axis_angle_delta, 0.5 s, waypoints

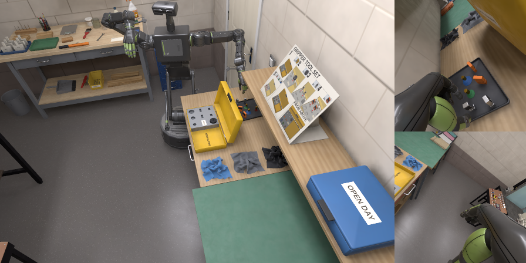R 405 -212 505, 0 0 -100, 100 0 0, 96, tips 15 -12 123, 21 106 124, 4 106 125, -13 107 122, -28 104 102. L 399 537 124, 0 0 -100, -94 -34 0, 19, tips 15 -23 124, 16 -70 125, 6 -44 74, -10 -40 66, -21 -39 60. Base. Camera 2005 266 1397, -68 -4 -73, 0 100 -6

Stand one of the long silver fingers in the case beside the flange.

right position: 0.0 0.0 0.0; rotation: 0.95 0.32 0.00 0.1
left position: 1.7 2.8 -3.4; rotation: 0.59 -0.60 -0.55 0.4; gripper: 2.0; thumb: 0.0 0.1 0.0; index: 0.0 -0.1 0.0; middle: 0.0 0.0 0.1; ring: 0.0 0.0 0.0; little: 0.0 0.0 0.0
base: 0.0 0.0 0.0
